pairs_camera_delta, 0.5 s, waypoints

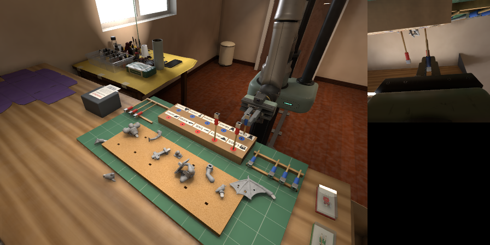R 203 -5 617, -60 52 -61, 80 35 -48, 11. Base. Camera 491, 0 -79 -61

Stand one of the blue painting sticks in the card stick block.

position x=+0 y=+10 z=+12 rotation rx=-1.0 ry=-0.6 rz=+2.1 grip=-10 | base forward=+0 left=+0 turn_left=+0.0
